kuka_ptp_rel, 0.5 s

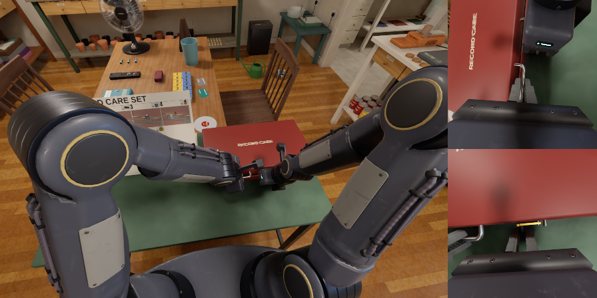R joints -8 22 -20 136 -5 1 -6, 379 -218 26, 35 14 -93, 0 -99 -16, 13. L joints -51 42 -7 115 -49 11 -3, 382 -119 73, 34 -34 -87, -93 -1 -36, 8. Torso joints 467. Base. Head -9 52. Camera 47 -13 674, 61 -9 -78, -15 -99 0

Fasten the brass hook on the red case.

R: PTP_REL {A1 -0.15, A2 -0.14, A3 -0.11, A4 0.02, A5 0.00, A6 0.12, A7 0.02}
R: GRIP(6.8)
L: PTP_REL {A1 -1.52, A2 1.76, A3 -2.46, A4 0.46, A5 -0.87, A6 -2.87, A7 1.63}
L: GRIP(0.0)
